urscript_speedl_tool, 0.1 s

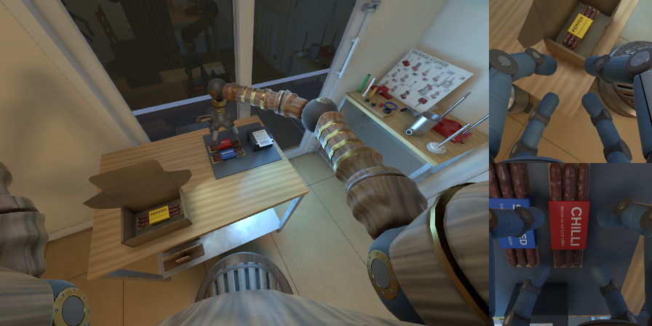R -114 674 671, -1 100 3, 40 -2 92, 87, tips 0 -53 179, 54 0 179, 0 54 179, -53 0 178. L -546 446 66, 43 71 56, 86 -50 -4, 50, tips 0 35 179, 35 0 179, 0 -35 179, -34 0 178. Base. Camera 756, 0 81 59, 100 0 0

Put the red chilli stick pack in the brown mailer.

speedl(in_tool([0.003, -0.015, 0.067, 0.00, 0.00, 0.00]), a=5) # right
rq_move(136) # right
set_thumb([0.000, -0.030, 0.000]) # right
set_index([0.028, 0.001, 0.000]) # right
set_middle([-0.004, 0.032, 0.001]) # right
set_ring([-0.034, -0.003, 0.001]) # right
speedl(in_tool([0.000, 0.000, 0.000, 0.00, 0.00, 0.00]), a=5) # left
rq_move(190) # left
set_thumb([0.000, 0.000, 0.000]) # left
set_index([0.000, 0.000, 0.000]) # left
set_middle([0.000, 0.000, 0.000]) # left
set_ring([0.000, 0.000, 0.000]) # left
set_base([0.000, 0.000, 0.00])
